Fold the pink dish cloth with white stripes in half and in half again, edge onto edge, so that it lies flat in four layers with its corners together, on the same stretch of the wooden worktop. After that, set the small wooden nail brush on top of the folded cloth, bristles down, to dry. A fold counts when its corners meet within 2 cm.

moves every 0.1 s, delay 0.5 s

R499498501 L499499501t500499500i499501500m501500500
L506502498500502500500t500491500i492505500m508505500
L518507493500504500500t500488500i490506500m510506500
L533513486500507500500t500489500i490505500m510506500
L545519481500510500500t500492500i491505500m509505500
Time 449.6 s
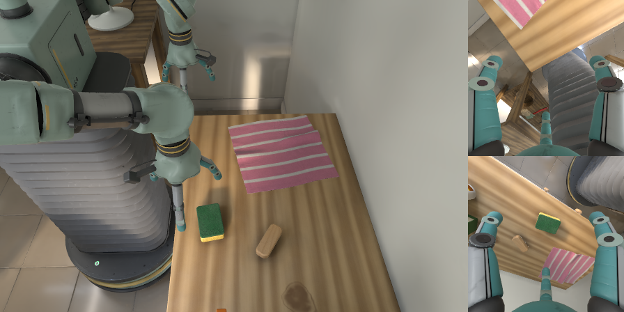C551 R473644343500600500498500600142t500418647i571541647m429541647e420553308 L466648438500600500503500400142t500582647i571459647m429459647e465588508

L551524479500512500500t500494500i490505500m510506500
L553528478500513499500t500495500i490506500m510506500
L553531479499513499500t500495500i491506500m510505500
L552534479499513499500t500493500i496502500m504502500
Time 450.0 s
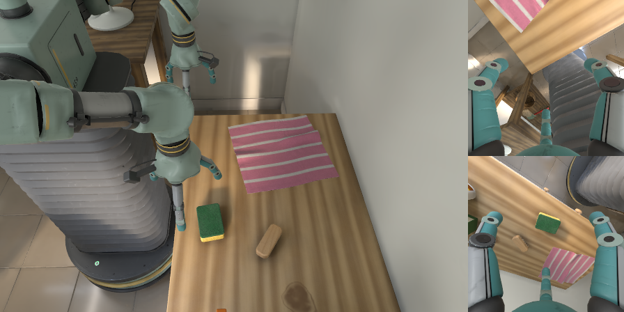C551 R473643343500600500498500600142t500418647i571541647m429541647e420553308 L471650436500600500499500400125t500570647i561465647m439465647e466589506

L551536480499513499500t500492500i496502500m504502500
L549538480500513499500t500492500
L545537481500512498500t500494500i487508499m514508499
L540535483500511498500t500500499i499501500m501501500
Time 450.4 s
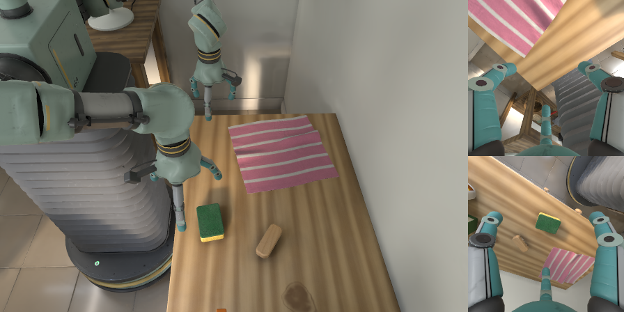C551 R473644342500600500498500600142t500418647i571541647m429541647e420553308 L488659428499600500485500401103t500563647i550471647m450471647e469593495

L534530486500509499500t500499500i496502500m504502500
L528525489499508499500i505497500m494497500
L519517493
L509509497499503499500
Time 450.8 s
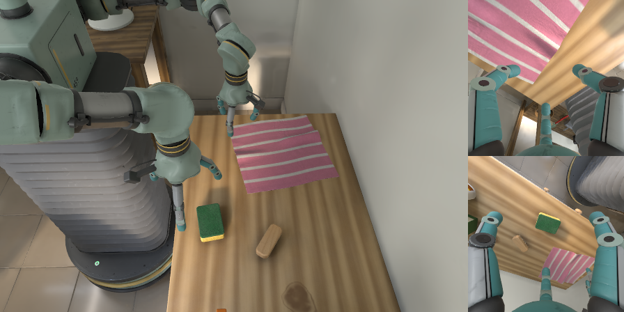C551 R473643343500600500498500600142t500418647i571541647m429541647e420553308 L505671421499600500471500404088t500554647i544474647m456474647e471601482

hold
L499500501500501499500
L499499501
hold
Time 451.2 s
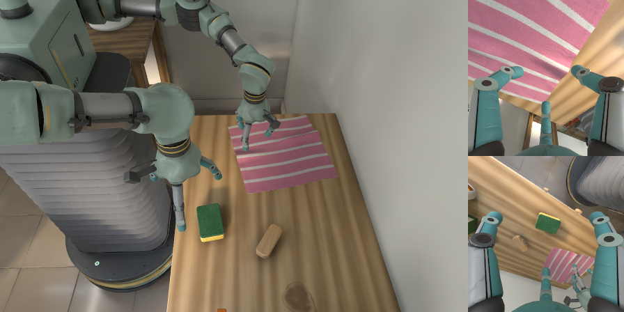C551 R473643342500600500498500600142t500418647i571541647m429541647e420553308 L515681417499600500462500408087t500553647i544475647m456475647e470608470

hold
L498510501
L498523501
L498533501
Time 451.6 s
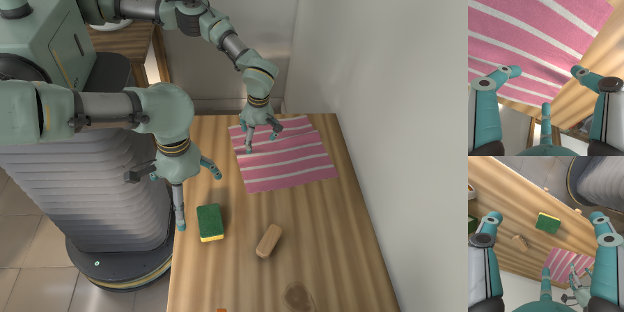C551 R473643343500600500498500600142t500418647i571541647m429541647e420553308 L517682417500600500460500408089t500553647i545474647m454474647e470609469

L499534501
L498529502
L498522501
L498513501
